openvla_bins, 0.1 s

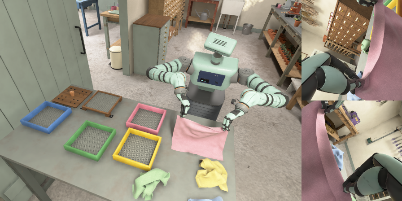R 172 81 950, -17 94 30, 39 34 -86, 0, tips 9 35 105, 15 38 104, 4 44 106. L 389 148 903, -17 94 30, 82 -4 56, 0, tips 16 -40 103, 17 -48 105, 4 -33 101. Base. Camera 858, 4 -77 -63

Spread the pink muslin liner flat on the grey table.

130 129 136 130 128 128 0 128 128 128 128 128 128 128 128 128 130 129 136 130 129 127 0 128 128 128 128 128 128 128 128 128 128 128 128
